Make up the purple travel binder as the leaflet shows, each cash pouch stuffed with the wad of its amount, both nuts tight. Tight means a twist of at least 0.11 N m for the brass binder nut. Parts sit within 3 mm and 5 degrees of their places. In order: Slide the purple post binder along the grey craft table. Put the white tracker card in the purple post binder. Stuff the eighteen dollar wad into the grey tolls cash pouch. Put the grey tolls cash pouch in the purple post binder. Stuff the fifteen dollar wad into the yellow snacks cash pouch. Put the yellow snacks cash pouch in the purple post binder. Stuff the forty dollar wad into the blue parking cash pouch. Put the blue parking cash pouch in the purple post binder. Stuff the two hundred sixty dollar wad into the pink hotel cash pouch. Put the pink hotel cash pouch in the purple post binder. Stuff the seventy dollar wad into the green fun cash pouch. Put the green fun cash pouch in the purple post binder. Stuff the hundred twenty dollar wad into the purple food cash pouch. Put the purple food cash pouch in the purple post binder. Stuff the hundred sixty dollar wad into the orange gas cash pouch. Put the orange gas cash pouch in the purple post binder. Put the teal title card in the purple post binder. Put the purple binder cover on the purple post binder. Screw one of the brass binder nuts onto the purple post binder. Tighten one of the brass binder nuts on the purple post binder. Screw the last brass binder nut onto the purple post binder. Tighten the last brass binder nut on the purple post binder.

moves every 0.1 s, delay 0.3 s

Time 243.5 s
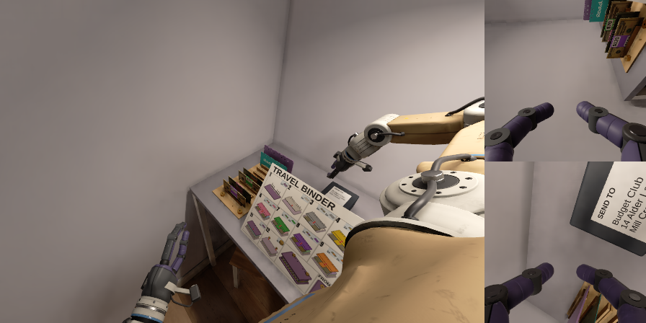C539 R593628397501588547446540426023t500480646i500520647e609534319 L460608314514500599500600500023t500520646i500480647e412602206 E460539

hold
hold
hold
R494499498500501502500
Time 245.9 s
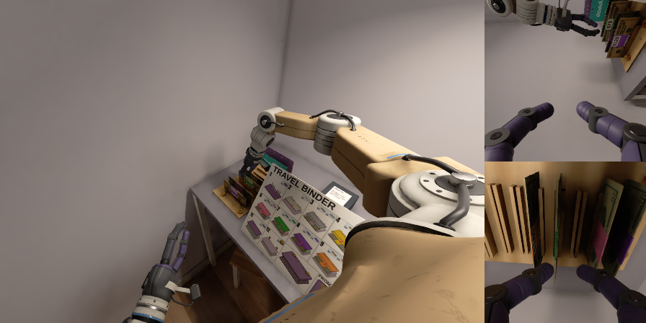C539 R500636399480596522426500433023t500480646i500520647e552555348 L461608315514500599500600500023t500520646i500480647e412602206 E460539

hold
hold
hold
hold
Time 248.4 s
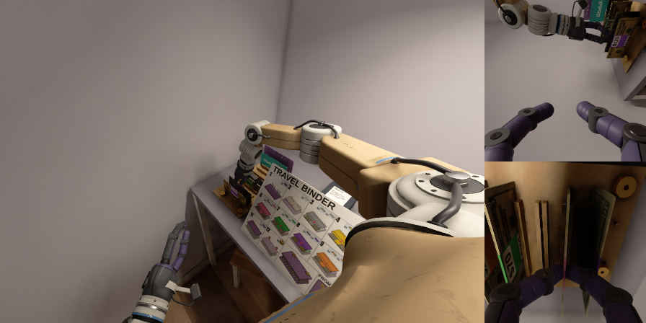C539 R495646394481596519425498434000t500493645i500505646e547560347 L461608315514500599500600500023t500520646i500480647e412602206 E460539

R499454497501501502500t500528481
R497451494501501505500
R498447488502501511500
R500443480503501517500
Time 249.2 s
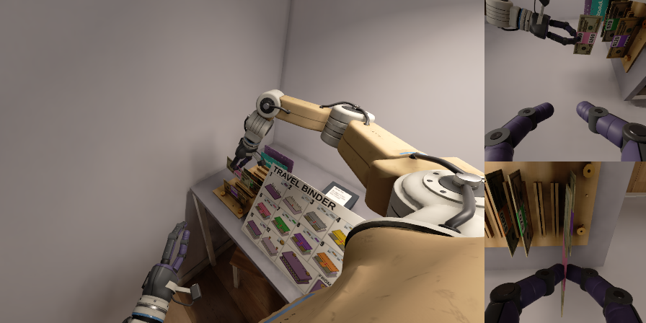C539 R495612388464590524424487436000t500493644i500505646e570549347 L461608315514500599500600500023t500520646i500480647e412602206 E460539

R535461455489501518500
R532468453485501519500
R520477453480502521500
R504486455476503523500e531482462
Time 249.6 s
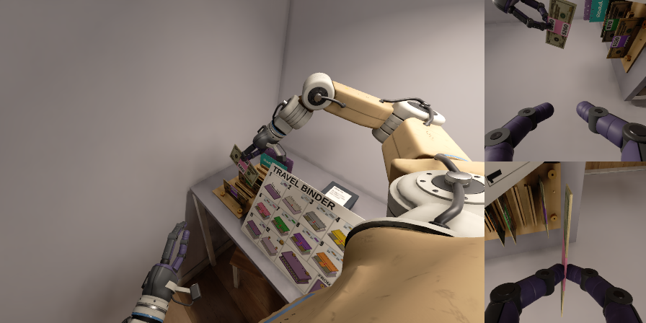C539 R506593373442579520429464440000t500493644i500505646e597541333 L461608315514500599500600500023t500520646i500480647e412602206 E460539

R481496465474505523500e510500486
R461504474474505522500
R453509485479504518500
R456510492484504514500
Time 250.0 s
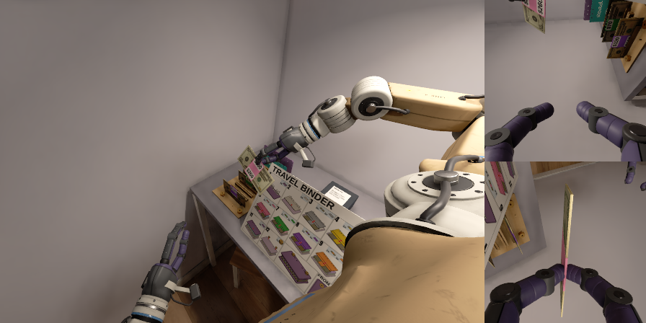C539 R511585355422563503442430459000t500494644i500505646e610534319 L460608315514500599500600500023t500520646i500480647e411602207 E460539

R467507495489503510500
R480504496494502506500
R491501497
hold
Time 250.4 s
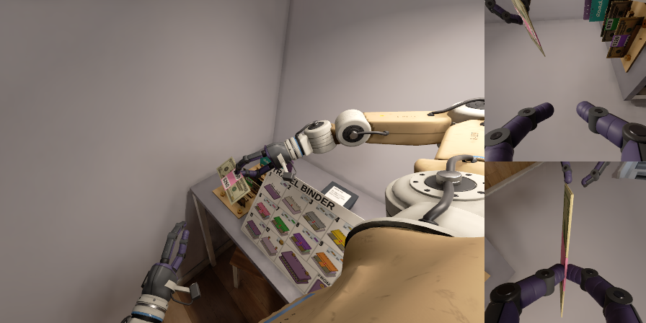C539 R493588349410543493458410484000t500494644i500505646e603541328 L460608315514500599500600500023t500520646i500480647e412602206 E460539

hold
hold
hold
hold
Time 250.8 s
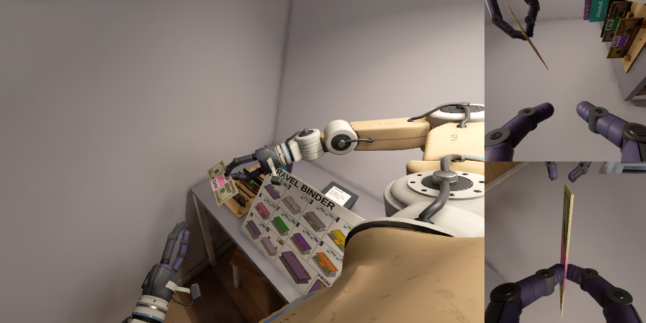C539 R489589349408540493461409488000t500494644i500505646e602542329 L460608315514500599500600500023t500520646i500480647e412602207 E460539

R499498499
hold
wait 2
B498501500
B491503500
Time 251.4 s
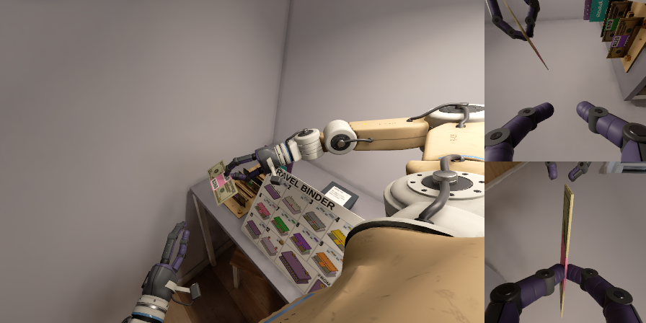C539 R489589349408540493461409488000t500494644i500505646e602542329 L460608315514500599500600500023t500520646i500480647e412602207 E460539

B481506501
B470509501
B461512501
R501498496 B452514501
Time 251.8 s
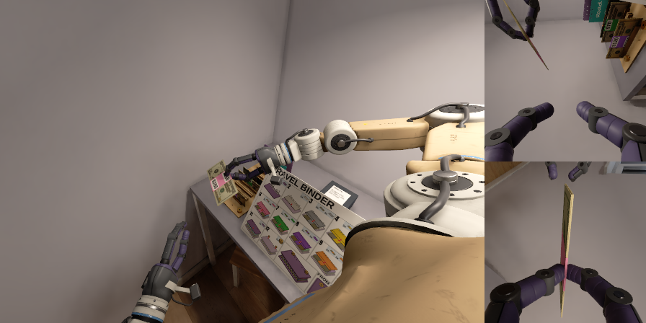C539 R489589348408540493461409488000t500494644i500505646e603542327 L461608314514500599500600500023t500520646i500480647e412602205 E460539

B445517501
B440518501
B436519502
B432520502
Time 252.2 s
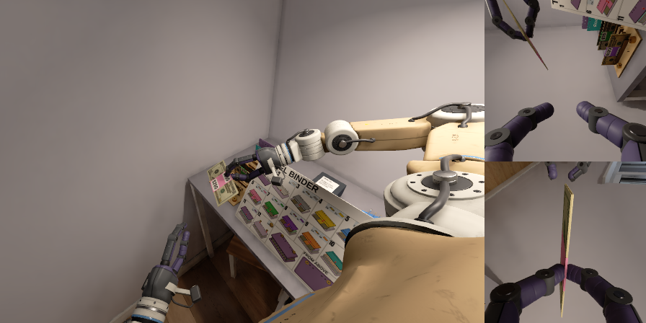C539 R489589348408539493462409488000t500494644i500505646e602542328 L461608314514500599500600500023t500520646i500480647e412602206 E460539

B433521502
B435520502
B437519501
B443517501
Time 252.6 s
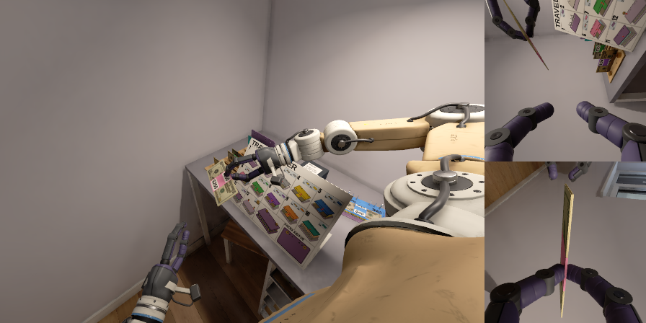C539 R489589349408539493462409488000t500494644i500505646e601542329 L460608315514500599500600500023t500520646i500480647e411602207 E460539

B450516501
B457514501
B466511501
B477507501
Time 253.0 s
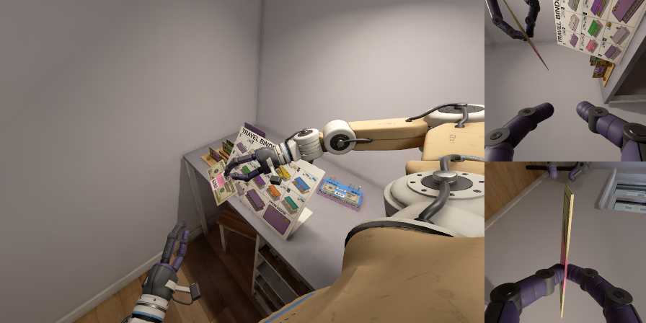C539 R489589350408539493462408488000t500494644i500505646e601542331 L460608316514500599500600500023t500520646i500480647e411602208 E460539

B486504500
hold
hold
hold
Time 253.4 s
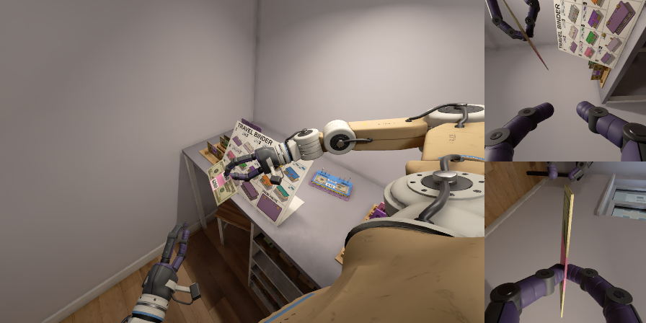C539 R489589350408539493462409488000t500494644i500505646e601542331 L460608316514500599500600500023t500520646i500480647e411602208 E460539

hold
hold
hold
hold
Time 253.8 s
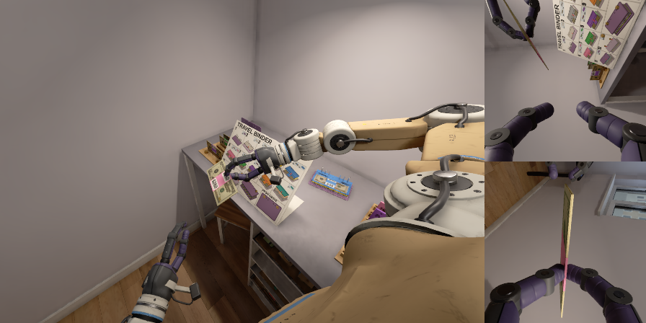C539 R489589349408540493461409488000t500494644i500505646e602542329 L460608315514500599500600500023t500520646i500480647e412602206 E460539

hold
hold
hold
R497500502501498499500 L501498505
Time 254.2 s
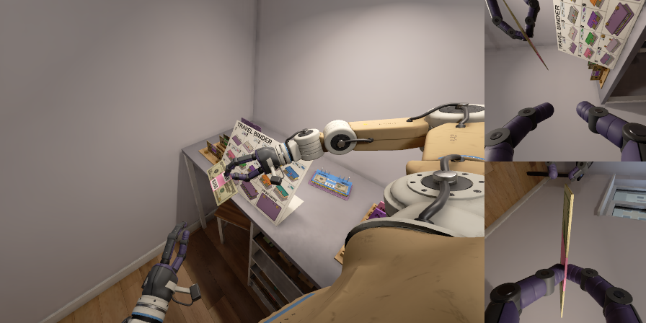C539 R489589349408540493461409488000t500494644i500505646e601542329 L460608315514500599500600500023t500520646i500480647e412602207 E460539

R493503508501496499500 L502498513
R485510516501494502500 L504499525
R478518521501493507500 L505499532
R472529524499494514500 L504498528
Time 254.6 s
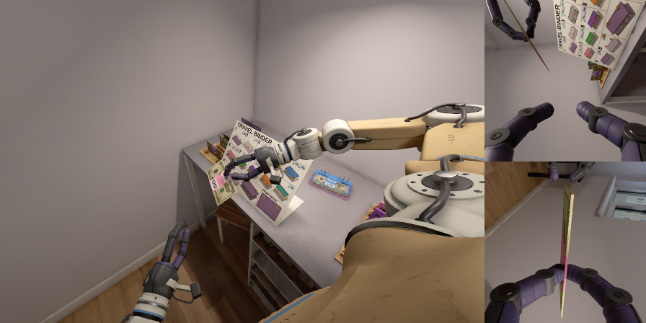C539 R488590351409540491461409486000t500494644i500505646e599543332 L461608318514500599500600500023t500520646i500480647e413602209 E460539

R469537523497497520500 L503498519
R477537512496507522500 L501499507
R488531500495517521500 L501498500
R502518489494526517500
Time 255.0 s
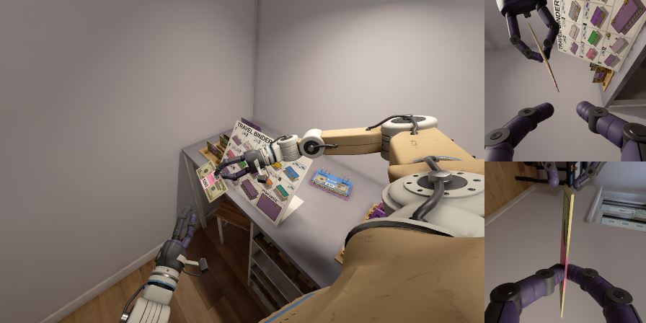C539 R476601361404523482480403485000t500494644i500505646e585557339 L462608329514500599500600500023t500520646i500480647e418601217 E460539

R512506482494530512500
R517498480495530508500
R517494483496526504500
R513494487497519502500
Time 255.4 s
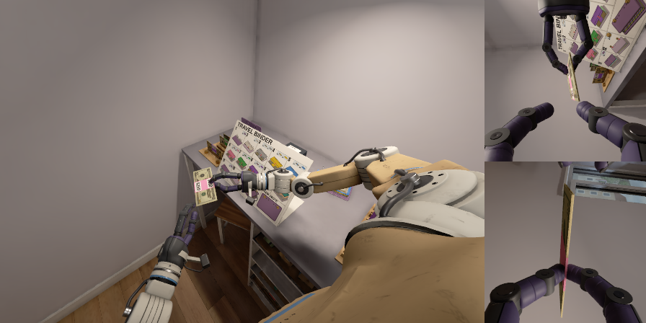C539 R475610359401499511500400495000t500494644i500505646e585573332 L463608330514500599500600500023t500520646i500480647e418600217 E460539

R508495491498512501500
R504497495499506501500
R502497497
hold
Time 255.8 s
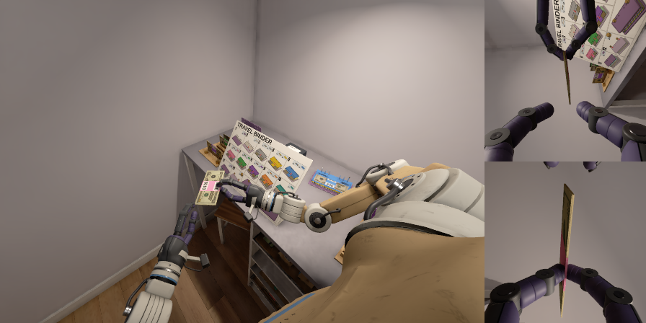C539 R481608355408497538503400499000t500494644i500505646e589577327 L463608330514500599500600500023t500520646i500480647e418600218 E460539

hold
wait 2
L499499499
hold
hold
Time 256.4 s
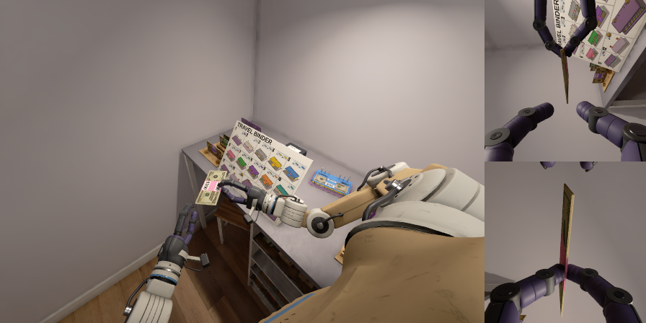C539 R482608355408497540503400500000t500494644i500505646e589577326 L463608330514500599500600500023t500520646i500480647e418600218 E460539

hold
L501498499499501498500
L502499500498501496500
L501499500497500496500
L502499500497500496500
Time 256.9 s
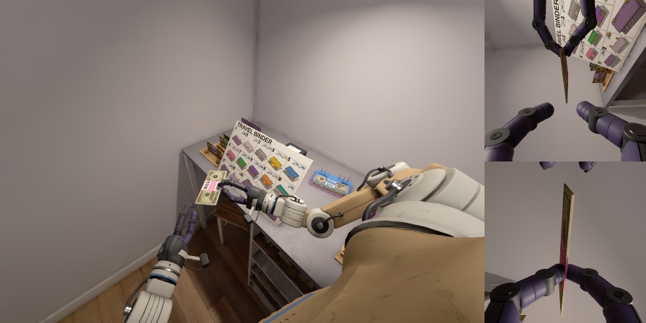C539 R481608355408497540503400500000t500494644i500505646e589577326 L463608331514500599500600500023t500520646i500480647e418600218 E460539

hold
hold
hold
L500499501t500495500i500506499
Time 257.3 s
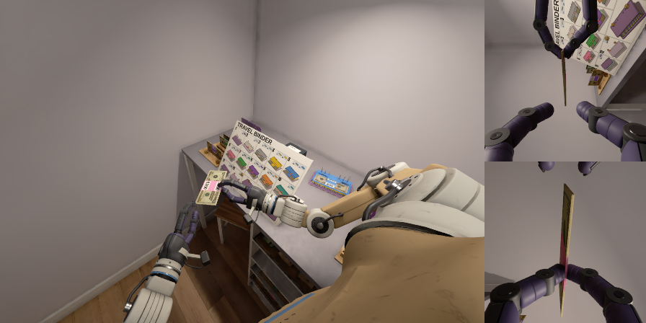C539 R481608355408497540503400499000t500494644i500505646e589577326 L464608331515503599506600496023t500520646i500480647e418600218 E460539

L501499505
L502498509t500495500i500506500
L502498511t500495500i500505500
L501499510t500495500i500504500
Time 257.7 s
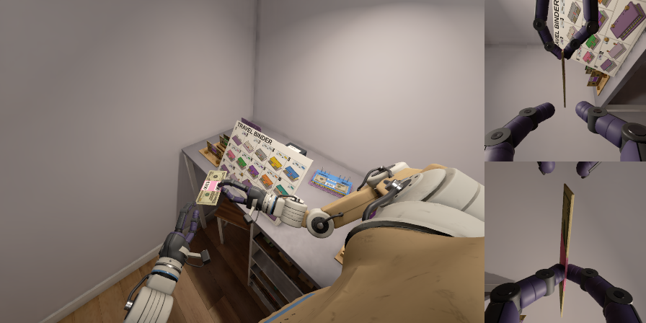C539 R482608355408497540503400499000t500494644i500505646e590577326 L464608333515503599506600496016t500517646i500484646e419600219 E460539

L501499507t500495500i500505500
Lt500495500i500505500
L500498499t500495500i500505500
Lt500495500i500505500
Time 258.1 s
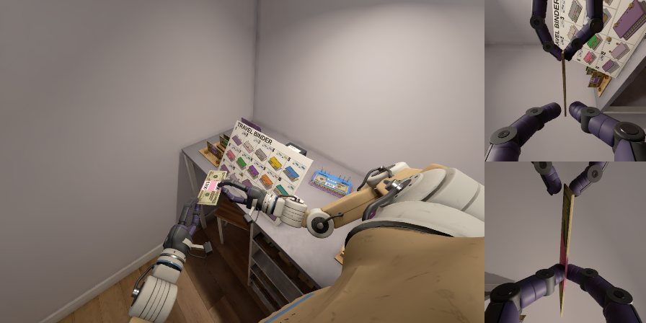C539 R481608354408497540503400500000t500494644i500505646e589577326 L464608337515503599506600496005t500511646i500489646e421599223 E460539

Lt500495497i500510495
Lt500483490i500527484
Lt500473481i500540469
Rt500521487i500466476 Lt500471480i500541467
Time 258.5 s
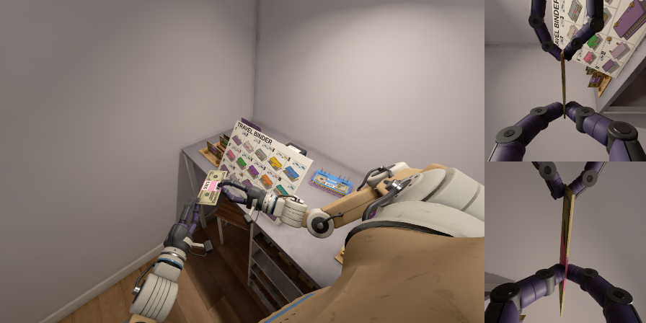C539 R481608354408497540503400500000t500494644i500505646e589577326 L464608338515503599506600496000t500507646i500492647e421599223 E460539

Rt500508497i500487494 Lt500471480i500541467
Rt500499500i500501500
Rt500497500i500503500
Rt500496499i500504499
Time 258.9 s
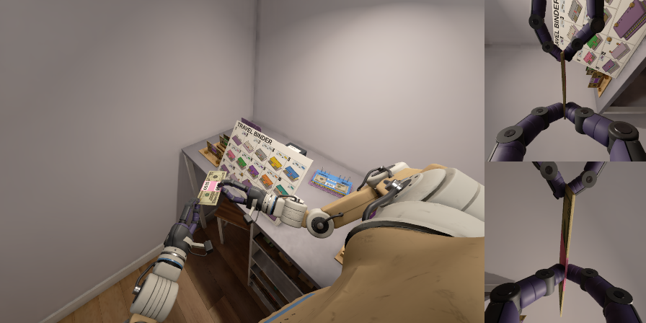C539 R481608354408497540503400500000t500493645i500505646e589577326 L464608338515503599506600496000t500506645i500494646e422599223 E460539

Rt500487500i500514499
Rt500485501i500513501
Rt500491501i500509501
R500499498t500499501
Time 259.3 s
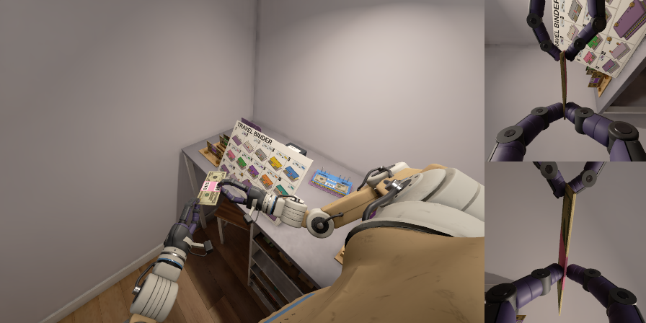C539 R481608355408497540503400499007t500487645i500511646e589577326 L464608338515503599506600496000t500505644i500494646e421599223 E460539

R505499496
R511499494500500499500
R519498497502497494500t500501500
R524498503504492487500
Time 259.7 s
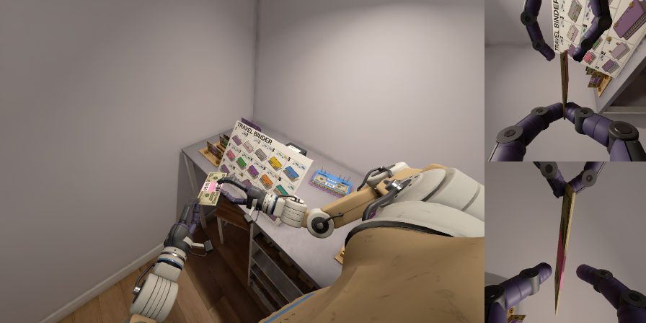C539 R482608354408497540503400499024t500479646i500520646e590577326 L464608338515503599506600496000t500505644i500494646e421599223 E460539

R527497510506487479500
R529496515507485474500
R534495515507484471500
R539494512507484470500
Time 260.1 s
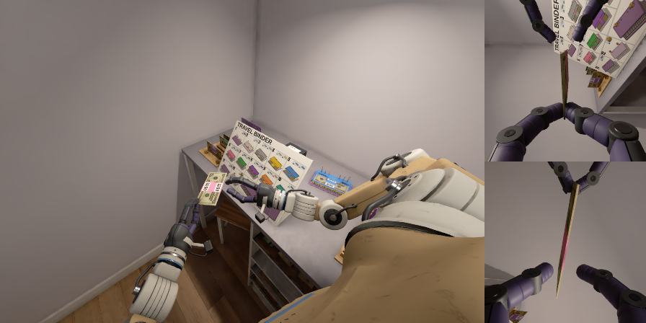C539 R491608356406511531487401494023t500479646i500520646e597563328 L464608338515503599506600496000t500505644i500494646e421599223 E460539

R547494508507483470500 L500498498
R555493504507483470500
R560494500506485472500
R563495496506487475500e508465481
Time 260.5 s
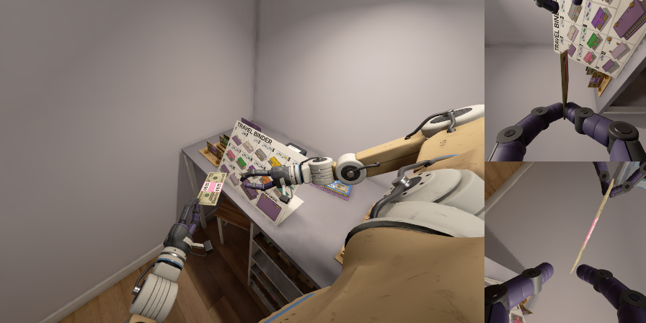C539 R507608361412546514452416477023t500479646i500520646e605538326 L464608337515503599506600496000t500505644i500494646e421599223 E460539

R564496493505488478500
R564497490504490481500
R564500489503491483500
R562502488503492485500
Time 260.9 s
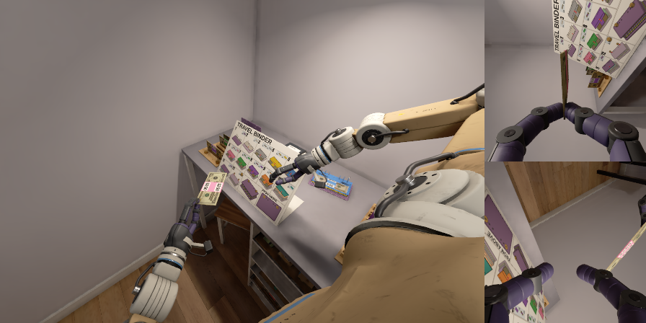C539 R533607360432574504432440459023t500479646i500520646e608521317 L464608338515503599506600496000t500505644i500494646e421599223 E460539

R562504488503493487500
R562505488503494488500
R562506488503495489500
R562507488503496489500
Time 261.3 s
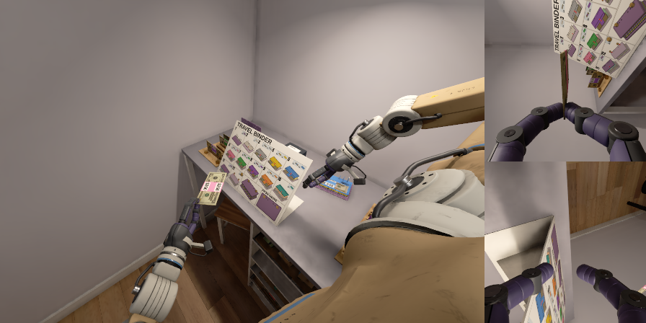C539 R561608356449586502425457449023t500479646i500520646e608510310 L464608338515503599506600496000t500505644i500494646e421599223 E460539

R562509489503496490500
R563511489502497490500
R562513491503497490500
R561514491503497491500
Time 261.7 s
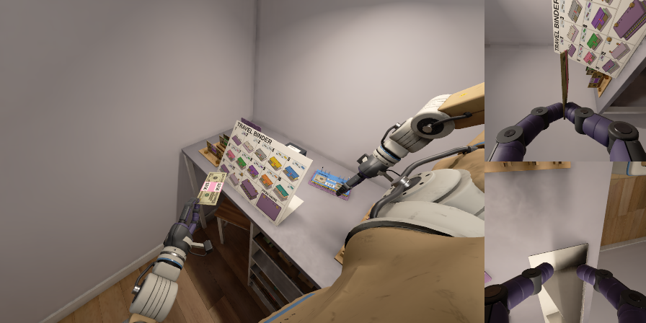C539 R587612352462593503424471442023t500479646i500520646e607505307 L464608338515503599506600496000t500505644i500494646e421599223 E460539

R561516492503498491500
R560517494503498491500
R560518495504498491500 L500499498500500500500
R559519496504498491500
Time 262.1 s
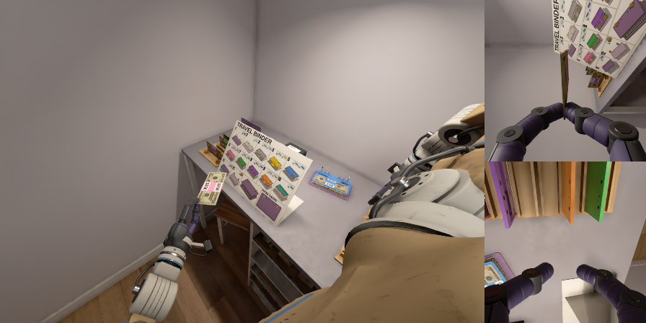C539 R614619349474596505423483438023t500479646i500520646e609509308 L464608338515503599506600496000t500505644i500494646e421599223 E460539

R552518497504499492500
R542516498503499493500
R529511499502499495500
R517506499502500496500
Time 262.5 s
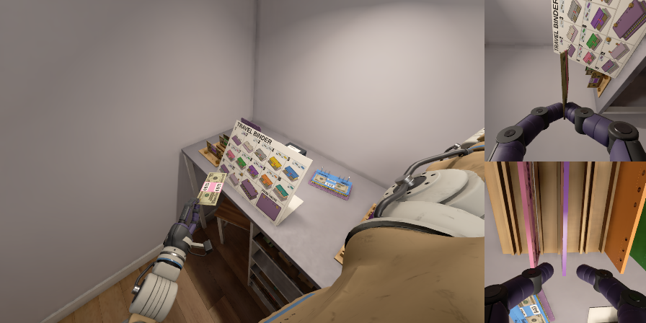C539 R638627348485598509424494435023t500479646i500520646e612520310 L464608338515504599506600496000t500505644i500494646e421599223 E460539

R508502499
hold
hold
hold
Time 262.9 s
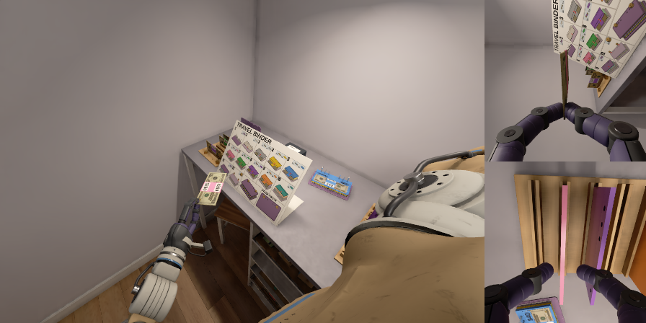C539 R647631348490599511424499435023t500479646i500520646e613526310 L464608338515503599506600496000t500505644i500494646e420599223 E460539

R499501500t500505500i500495500
R498504501
R497507501500500499500t500505500i500495500
R498510501t500505500i500495500
R498512500t500505500i500495500
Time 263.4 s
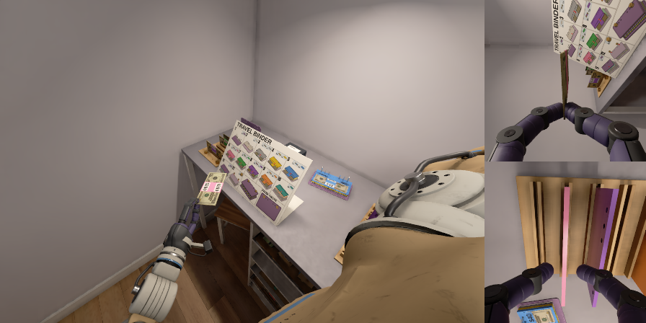C539 R647632348490599511424500435019t500482646i500518647e613527311 L464608338515503599506600496000t500505644i500494646e421599223 E460539

R499512500t500505500i500495500
R499509499t500505500i500495500
R499506499t500505500i500495500
Rt500505498i500492497
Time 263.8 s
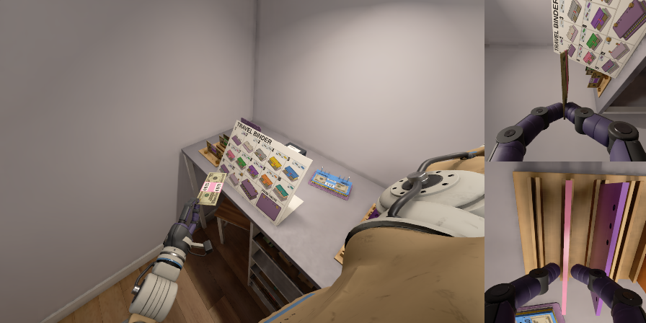C539 R647637349491599511424500435007t500488646i500512647e613531312 L464608338515503599506600496000t500505644i500494646e421599223 E460539

Rt500516491i500474485
Rt500527482i500460471
Rt500530479i500457466
R499498498t500529480
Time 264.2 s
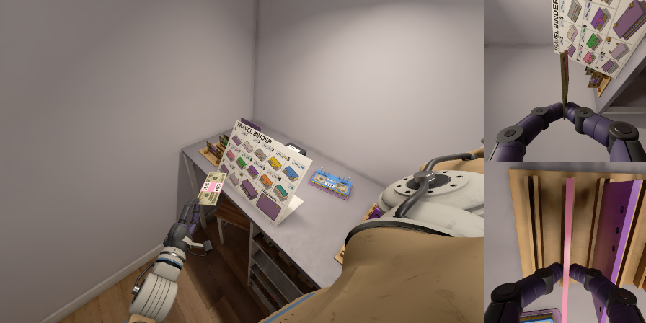C539 R647639350491599511424500435001t500491646i500509647e613533313 L464608338515503599506600496000t500505644i500494646e421599223 E460539

Rt500528481
R499498497
R499497497
hold
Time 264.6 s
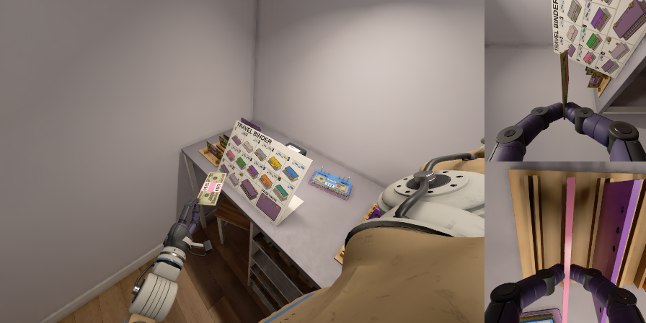C539 R647639349491599511424500435000t500494644i500509646e613533313 L464608338515503599506600496000t500505644i500494646e421599223 E460539

hold
hold
R499492499
R499484499
R499471498
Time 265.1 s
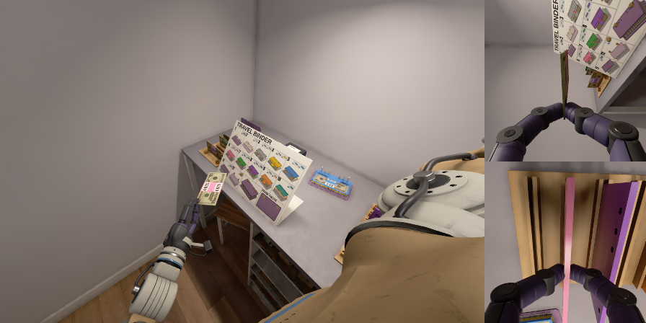C539 R647639349491599511424500435000t500494644i500508646e613533313 L464608338515503599506600496000t500505644i500494646e421599223 E460539

R499461498500499500500 Lt500472481i500542466
R499455498
R497453499500499501500
R487459501497498504500
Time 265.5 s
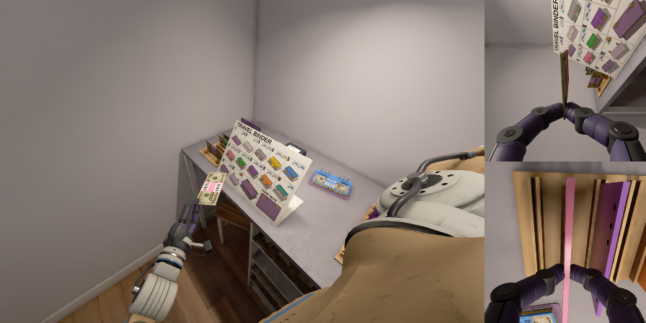C539 R647631349491599511424501435000t500494644i500508646e613524311 L464608338515503599506600496000t500505644i500494646e420599223 E460539

R475465502494496508500
R457474502490495512500
R443483502487494515500
R435491501486494516500t500527483i500457466
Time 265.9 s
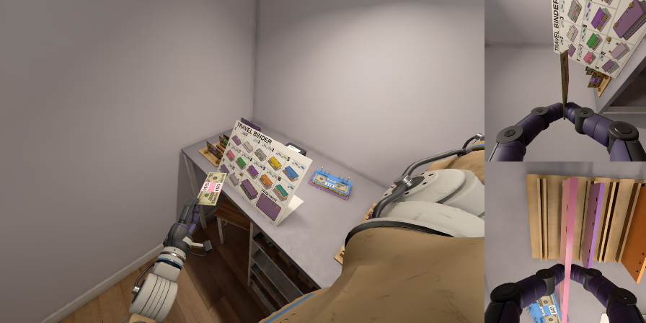C539 R643614350488599508426497433000t500494644i500508646e609512310 L464608338515503599506600496000t500505644i500494646e421599223 E460539

R434497499487496517500
R434501497487497516500 L500498498
R434504496487498516500
R434507496488500515500
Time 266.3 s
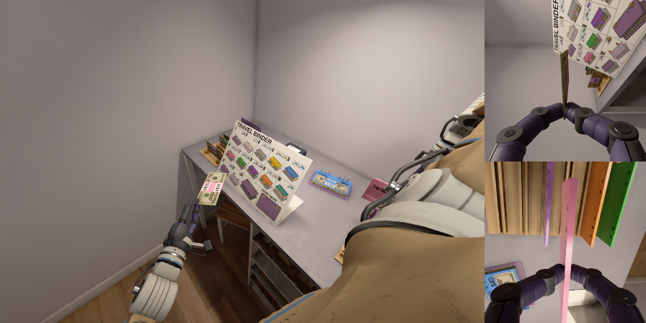C539 R620608350470595490435471430000t500494644i500508646e603509316 L464608338515503599506600496000t500505644i500494646e421599223 E460539

R434509496489501515500
R435511495489502514500
R435512494489504514500
R436512494489505514500
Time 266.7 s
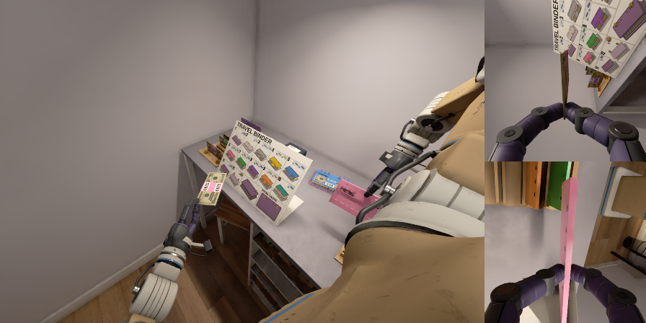C539 R592610349451583473444447436000t500494644i500508646e601513322 L464608338515503599506600496000t500505644i500494646e421599223 E460539

R436513494490507514500
R437513494490509514500
R435512495489512515500
R435510495488515516500
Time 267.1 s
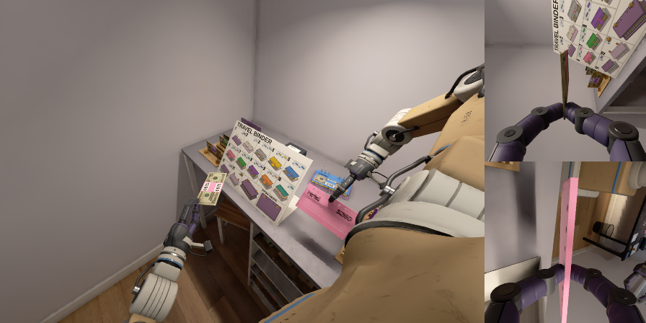C539 R565615347435567464454427449000t500494644i500508646e603526325 L464608337515503599506600496000t500505644i500494646e421599223 E460539

R436508496488518516500
R439502497488522518500
R445495498488526518500
R457487500489529518500
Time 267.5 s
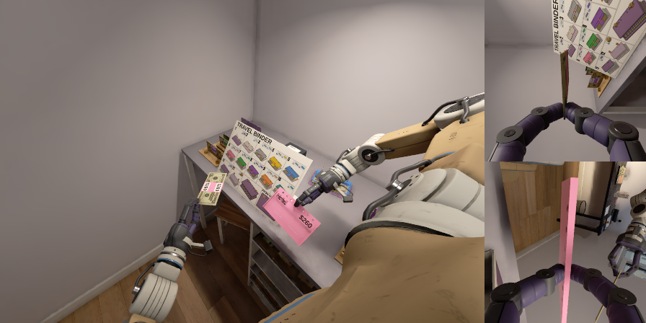C539 R538620346417545467464412470000t500494644i500508646e604542326 L464608337515503599506600496000t500505644i500494646e421599223 E460539

R466482501490531517500
R478478503492529515500
R485476504493527512500
R492481503496520509500
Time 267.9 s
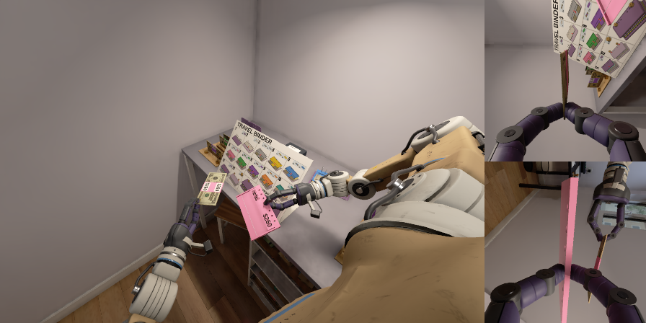C539 R516617346402519495481402496000t500494644i500508646e602552327 L464608337515503599506600496000t500505644i500494646e421599223 E460539

R497487502498513505500i500456465
R499493500499507503500
hold
hold
